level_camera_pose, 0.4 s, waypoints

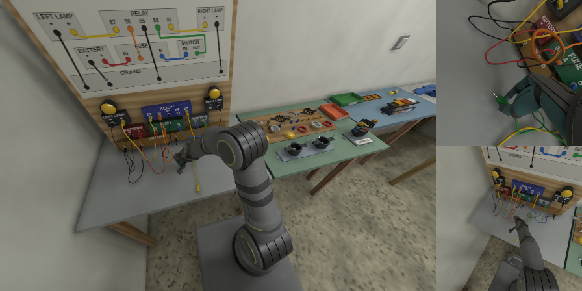R -190 643 439, 2 100 3, -77 0 63, 2, tips 12 26 104, 14 46 105, 5 37 55. Base. Head -15 48. Camera 669, 0 74 67, 100 0 0
R453661360502600503423500563002t500500500i500500500m500500500 B500500500 E500500

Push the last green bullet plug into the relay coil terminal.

R455658345502600503423500563000t501512497i502488495m500501498
